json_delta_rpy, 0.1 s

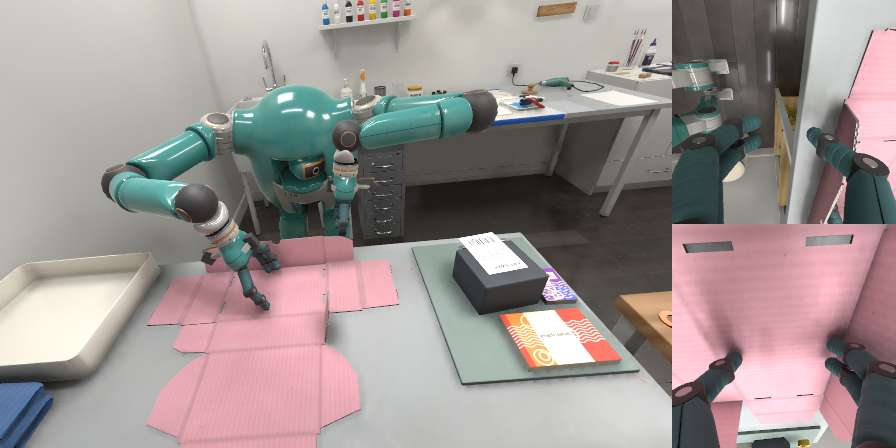R 555 -60 821, -3 34 -94, -100 1 3, 92, tips 0 -55 146, 12 54 146, -12 54 146. L 399 115 840, 14 -14 -98, 99 -1 14, 49, tips 0 34 146, 12 -33 147, -12 -32 146. Base. Camera 1043 119 1293, -83 -2 -56, 4 99 -9

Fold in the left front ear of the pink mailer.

{"left": {"rotation": {"roll": 0.1, "pitch": -0.2, "yaw": 0.0}}}
